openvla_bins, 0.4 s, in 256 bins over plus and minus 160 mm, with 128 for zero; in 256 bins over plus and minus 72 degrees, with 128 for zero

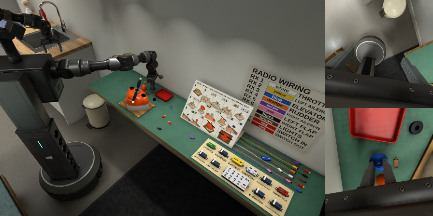R -81 -176 1721, -1 72 69, -34 65 -68, 19. L -883 -464 1675, 0 72 69, 99 -7 8, 110. Base. Camera 1113, 0 -72 -69

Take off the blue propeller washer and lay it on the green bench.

128 141 147 127 128 128 39 128 128 128 128 128 128 255 128 128 128
